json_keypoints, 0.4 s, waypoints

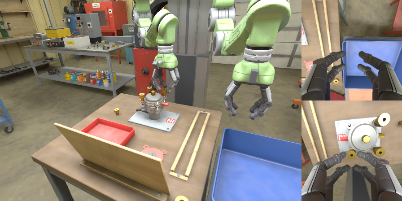R 358 40 957, 0 0 -100, -6 -100 0, 26, tips 18 -21 147, 18 22 147, -18 12 143, -18 -13 144. L 482 336 980, 0 0 -100, 0 100 0, 32, tips 18 24 146, 18 -24 146, -18 -24 146, -18 24 146. Base. Camera 975 296 1251, -78 -42 -47, -45 89 -5
{"right": {"points": [358.0, 39.5, 1076.6, 359.2, 63.1, 956.7, 356.7, 16.8, 956.5], "thumb": [18.4, -20.9, 147.1], "index": [18.4, 21.5, 147.1], "middle": [-18.4, 11.8, 143.4], "ring": [-18.4, -12.6, 143.9]}, "left": {"points": [481.8, 336.3, 1100.3, 482.0, 362.2, 980.3, 481.8, 310.6, 980.3], "thumb": [18.4, 24.1, 146.5], "index": [18.4, -23.6, 146.3], "middle": [-18.4, -23.6, 146.3], "ring": [-18.4, 23.5, 146.3]}, "base": [0.0, 0.0, 0.000]}

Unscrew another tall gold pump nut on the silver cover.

{"right": {"points": [366.4, 54.0, 1077.4, 385.6, 66.4, 957.5, 347.4, 42.0, 957.4], "thumb": [18.3, -20.7, 147.1], "index": [18.4, 20.2, 147.1], "middle": [-18.4, 20.4, 146.4], "ring": [-18.4, -20.0, 146.6]}, "left": {"points": [482.0, 336.6, 1100.2, 482.1, 362.4, 980.2, 481.9, 310.7, 980.2], "index": [18.4, -23.7, 146.4], "middle": [-18.4, -23.7, 146.4], "ring": [-18.4, 23.7, 146.4]}}
